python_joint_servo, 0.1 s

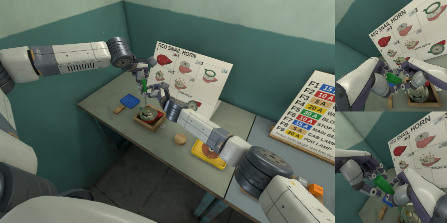R joints 58 -16 -82 48 -2 -12 139, 593 356 165, -4 95 -31, 100 4 0, 11, tips 15 30 124, 15 66 125, 7 45 63, -10 42 56, -22 42 51. L joints 95 67 -102 103 61 -58 55, 592 361 206, -1 0 -100, -99 -15 1, 24, tips 16 -19 124, 15 -74 126, 6 -44 74, -10 -40 66, -21 -39 59. Torso joints 776. Base. Head 24 48. Camera 122 32 646, 61 27 -74, 41 -91 0
right.servo_j([1.016, -0.273, -1.434, 0.842, -0.036, -0.201, 2.433])
right.gripper.move(0.011)
right.move_thumb(0.015, 0.030, 0.124)
right.move_index(0.015, 0.066, 0.125)
right.move_middle(0.007, 0.045, 0.063)
right.move_ring(-0.010, 0.042, 0.056)
right.move_little(-0.022, 0.042, 0.051)
left.servo_j([1.662, 1.174, -1.788, 1.806, 1.059, -1.008, 0.961])
left.gripper.move(0.024)
left.move_thumb(0.016, -0.019, 0.124)
left.move_index(0.015, -0.074, 0.126)
left.move_middle(0.006, -0.044, 0.074)
left.move_ring(-0.010, -0.040, 0.066)
left.move_little(-0.021, -0.039, 0.059)
torso.move(0.776)
base.move(0.000, 0.000, 0.000)
head.move(0.420, 0.838)

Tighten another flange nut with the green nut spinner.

right.servo_j([1.025, -0.269, -1.441, 0.850, -0.025, -0.206, 2.435])
right.gripper.move(0.000)
right.move_thumb(0.016, 0.042, 0.121)
right.move_index(0.017, 0.054, 0.122)
right.move_ring(-0.010, 0.042, 0.057)
right.move_little(-0.021, 0.041, 0.051)
left.servo_j([1.669, 1.052, -1.794, 1.807, 0.931, -1.349, 1.506])
left.gripper.move(0.025)
left.move_index(0.015, -0.073, 0.126)
left.move_ring(-0.010, -0.040, 0.065)
torso.move(0.772)
head.move(0.418, 0.837)
